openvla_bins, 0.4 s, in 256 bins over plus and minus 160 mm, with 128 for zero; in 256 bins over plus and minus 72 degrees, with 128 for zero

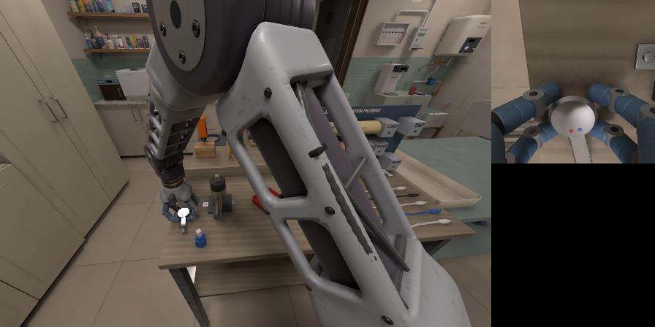R -219 181 583, 0 83 56, 99 -6 9, 25, tips 22 -19 145, 18 22 146, -18 21 145, -18 -21 146. Camera 493, 0 -83 -56

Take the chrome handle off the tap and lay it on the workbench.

133 99 111 128 128 128 124 126 113 130 128 141 129 128 143 129 128 114 129
